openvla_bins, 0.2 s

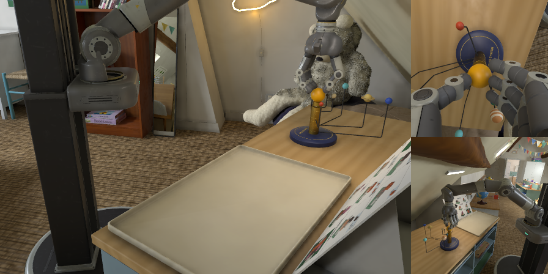R 375 -168 1184, 1 92 38, -84 -20 50, 28, tips 0 -26 175, 30 23 177, 0 25 178, -30 23 177. Base. Camera 1207, 0 -92 -38

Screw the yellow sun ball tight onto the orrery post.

129 127 127 128 128 128 43 128 125 129 128 128 128 128 130 129 128 128 128 128 128 128
